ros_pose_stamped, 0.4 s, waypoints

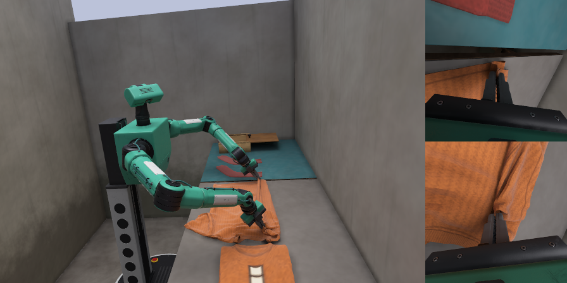R 652 -271 36, 39 31 -87, 72 49 49, 3. L 660 295 33, 58 0 -82, 82 0 58, 4. Base. Camera 615 -1558 840, -12 95 -28, 99 10 -8
right_pose: {position: {x: 0.6520, y: -0.2710, z: 0.0355}, orientation: {x: 0.448, y: 0.857, z: 0.235, w: 0.102}}
right_gripper: {position: 0.0025}
left_pose: {position: {x: 0.6596, y: 0.2955, z: 0.0335}, orientation: {x: 0.673, y: 0.675, z: 0.215, w: 0.212}}
left_gripper: {position: 0.0036}
base: {forward: 0.0000, left: 0.0000, turn_left: 0.000}

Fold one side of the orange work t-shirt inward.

right_pose: {position: {x: 0.6572, y: -0.2712, z: 0.0344}, orientation: {x: 0.447, y: 0.857, z: 0.235, w: 0.103}}
left_pose: {position: {x: 0.6693, y: 0.2958, z: 0.0286}, orientation: {x: 0.673, y: 0.675, z: 0.215, w: 0.213}}
left_gripper: {position: 0.0000}
base: {forward: 0.0000, left: -0.0001, turn_left: 0.000}
